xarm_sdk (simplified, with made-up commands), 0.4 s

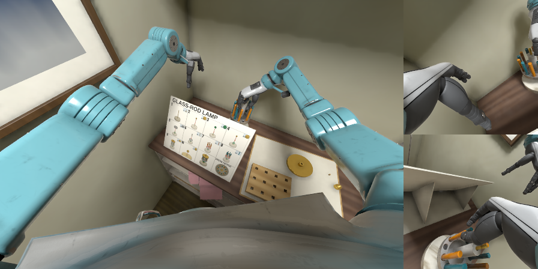R 551 -280 236, 1 4 -100, 19 98 4, 8, tips 15 30 125, 15 63 126, 7 43 74. L 656 -57 355, 10 -11 -99, -80 58 -15, 96, tips 15 12 123, 21 -106 124, 4 -106 125. Base. Camera 100 -9 701, 57 -8 -82, -14 -99 0
right.set_servo_cartesian([551.3, -280.3, 236.0, 177.8, -0.1, 169.0])
right.set_gripper_position(68)
right.move_thumb(14.9, 30.5, 124.6)
right.move_index(15.2, 62.9, 125.8)
right.move_middle(6.5, 43.5, 73.6)
left.set_servo_cartesian([656.2, -56.6, 355.1, -171.4, -1.8, -126.2])
left.set_gripper_position(850)
left.move_thumb(15.2, 12.0, 123.1)
left.move_index(21.2, -105.7, 124.2)
left.move_middle(4.1, -106.2, 125.3)
base.move(0.0, 0.0, 0.0)

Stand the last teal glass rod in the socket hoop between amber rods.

right.set_servo_cartesian([468.3, -330.9, 240.3, 178.1, 0.0, 163.6])
right.set_gripper_position(69)
right.move_thumb(14.8, 30.9, 124.7)
right.move_index(14.8, 63.2, 125.8)
right.move_middle(6.6, 43.6, 73.6)
left.set_servo_cartesian([655.5, -57.3, 355.5, -171.4, -1.7, -126.2])
base.move(0.0, 0.1, 0.0)
